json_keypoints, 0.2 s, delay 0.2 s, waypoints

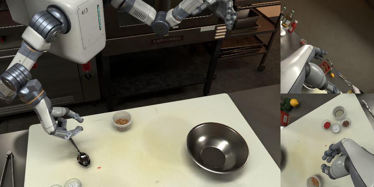R 302 -352 165, 56 65 -51, 24 -72 -65, 9, tips 15 35 123, 23 59 125, 6 60 124, -10 40 65, -21 39 59. L 530 82 392, -10 -99 -13, -99 12 -11, 96, tips 15 12 123, 21 -106 124, 4 -106 125, -13 -107 122, -28 -104 102. Camera 718 -714 785, -35 64 -69, 87 50 1
{"right": {"points": [234.7, -430.5, 225.9, 298.8, -341.9, 174.2, 305.8, -363.0, 155.0], "thumb": [15.5, 34.8, 123.3], "index": [23.4, 58.8, 124.6], "middle": [6.0, 59.5, 124.1], "ring": [-10.2, 40.4, 65.0], "little": [-21.5, 39.3, 58.6]}, "left": {"points": [542.0, 200.3, 407.9, 472.6, 88.7, 385.6, 587.0, 75.2, 398.9], "thumb": [15.0, 12.0, 123.1], "index": [21.1, -105.6, 124.2], "middle": [4.0, -106.2, 125.3], "ring": [-12.6, -106.9, 121.5], "little": [-28.1, -104.4, 102.2]}}

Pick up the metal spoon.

{"right": {"points": [231.4, -417.3, 175.0, 281.4, -343.4, 93.0, 273.4, -368.9, 72.1], "thumb": [14.7, 32.5, 124.5], "index": [24.1, 61.8, 124.9], "middle": [6.0, 61.6, 125.1], "ring": [-10.2, 40.5, 66.1], "little": [-21.2, 39.3, 58.9]}, "left": {"points": [541.9, 200.4, 407.4, 472.4, 88.8, 385.2, 586.9, 75.2, 398.5]}}
